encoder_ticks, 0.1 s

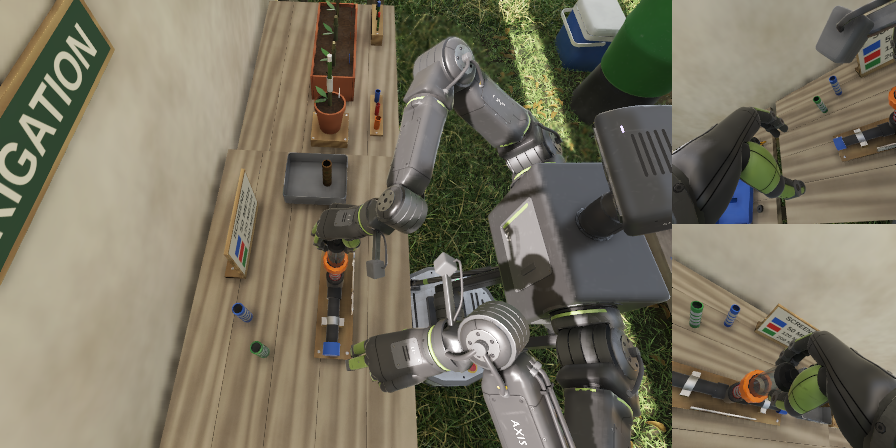R joints 128 12 -108 94 -91 82 -86, 496 -5 296, -1 -2 -100, 97 -25 0, 32, tips 16 21 124, 24 68 125, 6 68 126, -10 43 56, -22 42 51. L joints 124 55 -85 118 88 -99 71, 418 219 363, 0 0 -100, -99 -17 0, 75, tips 15 -2 124, 24 -92 126, 6 -92 126, -10 -40 66, -21 -39 59. Torso joints 403. Base. Camera 504 276 983, -1 -44 -90, -100 1 1
3503,2181,823,3121,1015,2983,1066,32,16,21,124,24,68,125,6,68,126,-10,43,56,-22,42,51,3464,2670,1084,3395,3047,920,2856,75,15,-2,124,24,-92,126,6,-92,126,-10,-40,66,-21,-39,59,403,0,0,2048

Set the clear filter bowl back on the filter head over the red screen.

3492,2177,801,3140,1001,2961,1092,17,18,47,118,22,56,122,6,56,122,-10,44,56,-22,42,51,3464,2671,1084,3396,3047,920,2856,75,15,-2,125,24,-92,126,6,-92,126,-10,-40,66,-21,-39,59,403,0,0,2048
